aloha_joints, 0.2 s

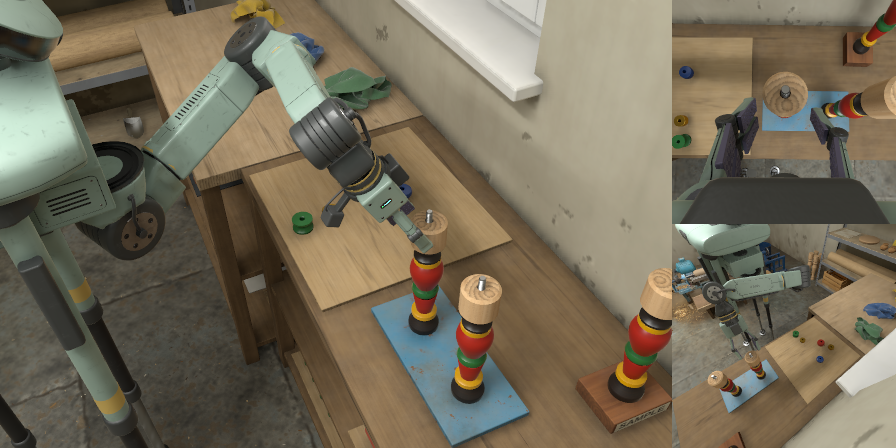R joints -22 114 67 117 88 100 87, 613 -272 267, 50 -4 -86, -8 -100 0, 69. Torso joints 595. Base. Camera 217 -881 953, 30 67 -68, 89 -46 -6
[-0.384, 1.995, 1.169, 2.049, 1.543, 1.751, 1.512, 0.57, 0.595, 0.000, 0.000, 0.000]

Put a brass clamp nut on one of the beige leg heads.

[-0.391, 2.032, 1.123, 2.089, 1.455, 1.805, 1.397, 0.41, 0.595, 0.000, 0.000, 0.000]
